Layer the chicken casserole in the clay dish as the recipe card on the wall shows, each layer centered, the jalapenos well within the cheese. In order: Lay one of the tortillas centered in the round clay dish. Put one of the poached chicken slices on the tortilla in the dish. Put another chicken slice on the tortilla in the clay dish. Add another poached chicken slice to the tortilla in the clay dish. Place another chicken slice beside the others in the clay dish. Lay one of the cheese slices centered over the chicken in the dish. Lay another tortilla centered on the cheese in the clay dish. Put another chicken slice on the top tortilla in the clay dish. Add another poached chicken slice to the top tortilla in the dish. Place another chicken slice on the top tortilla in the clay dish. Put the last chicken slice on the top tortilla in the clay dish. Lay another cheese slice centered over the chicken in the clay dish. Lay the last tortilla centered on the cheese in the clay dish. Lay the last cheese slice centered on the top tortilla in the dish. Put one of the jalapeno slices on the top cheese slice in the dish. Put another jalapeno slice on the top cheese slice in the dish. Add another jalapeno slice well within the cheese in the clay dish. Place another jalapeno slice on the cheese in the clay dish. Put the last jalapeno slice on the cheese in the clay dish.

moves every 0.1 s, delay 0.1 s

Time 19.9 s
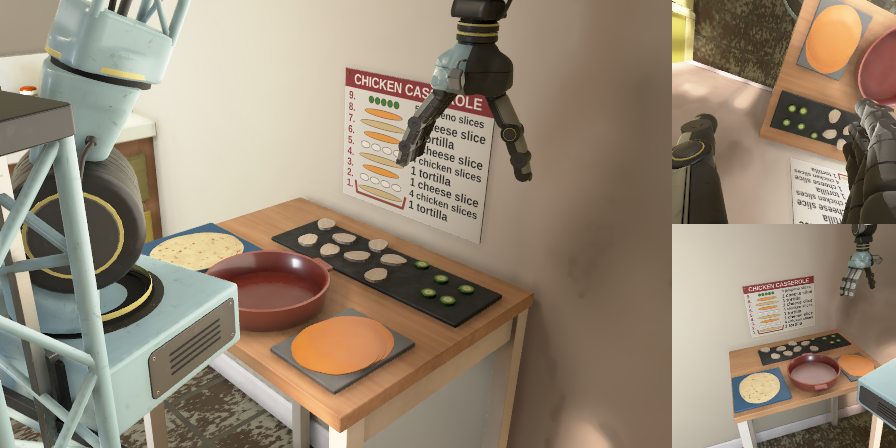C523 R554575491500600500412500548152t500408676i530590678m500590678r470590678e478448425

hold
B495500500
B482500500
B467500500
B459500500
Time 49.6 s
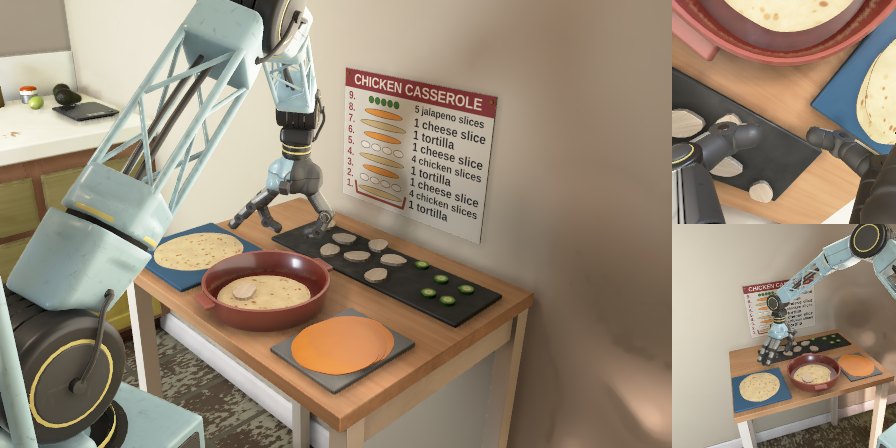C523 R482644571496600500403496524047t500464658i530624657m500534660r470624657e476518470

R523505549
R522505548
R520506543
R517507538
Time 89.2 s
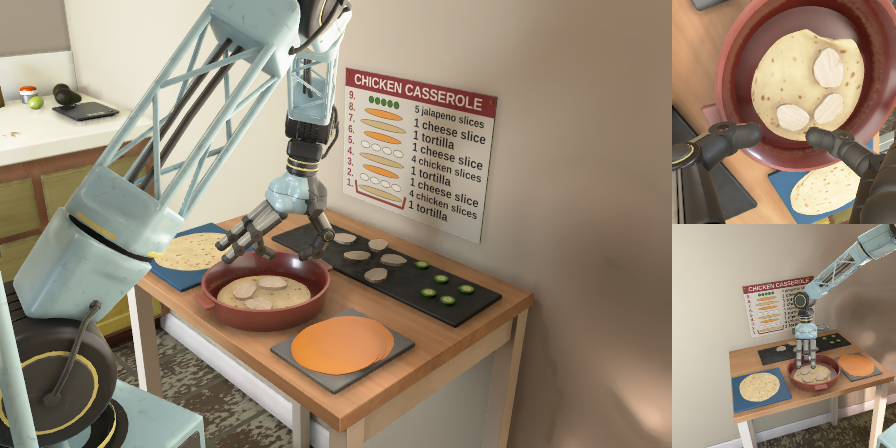C523 R481641534483598494406482469047t500463658i530624657m500534660r470624658e491506443

R516501531501533497500
R517501531500533497500
R516501532500533497500
R516501532500533497500
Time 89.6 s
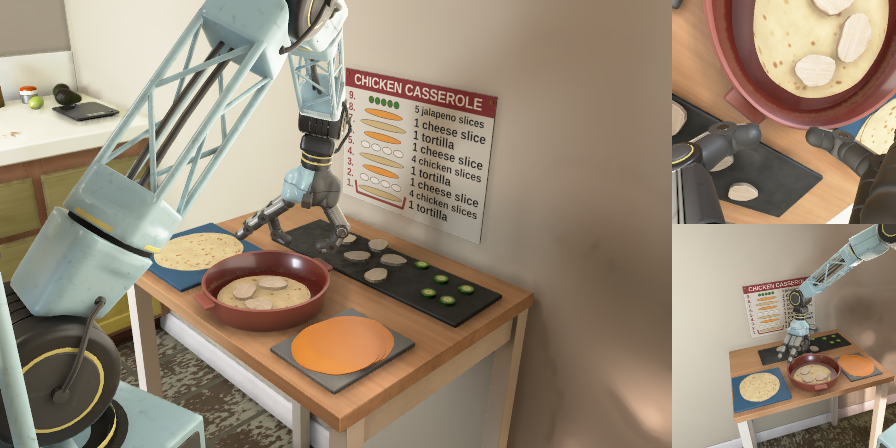C523 R489641548486599502403486520047t500463658i530624657m500534660r470624658e487509451

R516500531499533497500
R516501532499533497500
R516501532499533497500
R516501532499533498500
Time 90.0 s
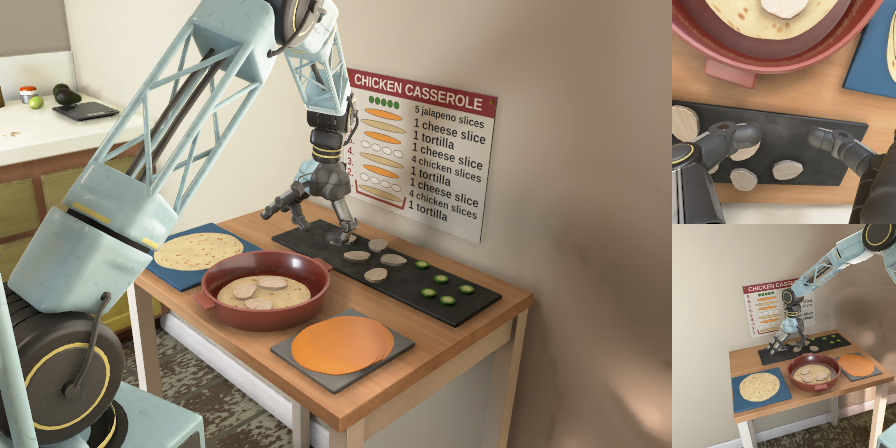C523 R496642562492600506425490565047t500463658i530624657m500534660r470624658e481513461

R516501532498533498500
R517503532498533498500
R516506532498532498500
R515512529498530499500
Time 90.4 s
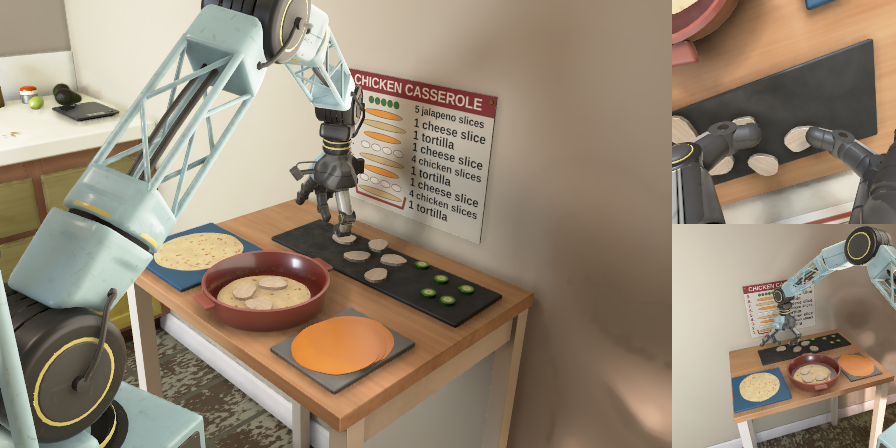C523 R503642576497600505466494594047t500463658i530624657m500534660r470624658e476521473

R513517526498527499500
R509519517499518499500
R504517509500508500500
R502510502500503500500
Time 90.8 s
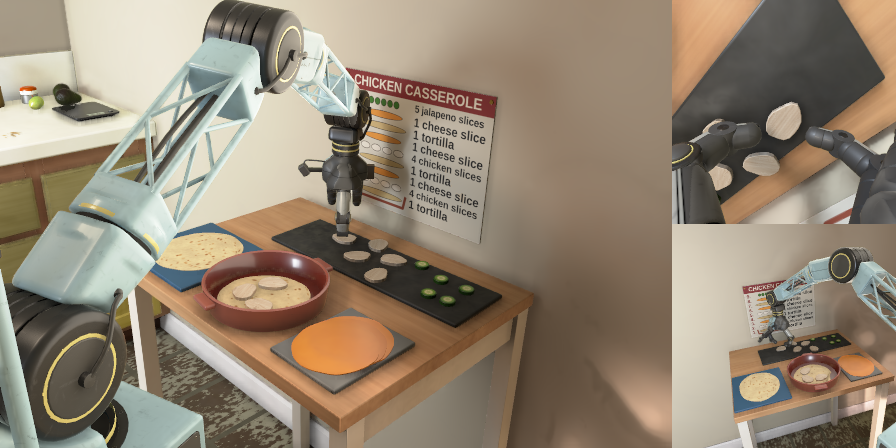C523 R509649587500600502505498600047t500463658i530624657m500534660r470624658e474534485

hold
R499500499
hold
R500501500
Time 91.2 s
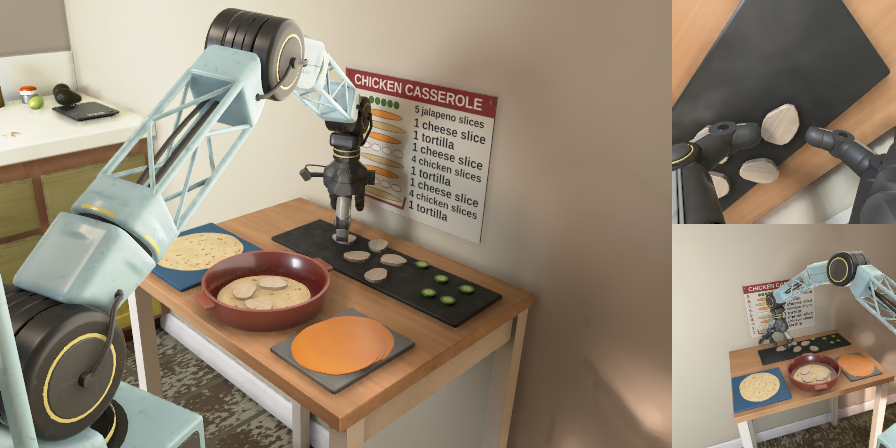C523 R509651588500600502508498600047t500463658i530624657m500534660r470624658e474536486

R500503499500501500500
R500504498500503500500
R500505498500504500500
R500505498500504500500
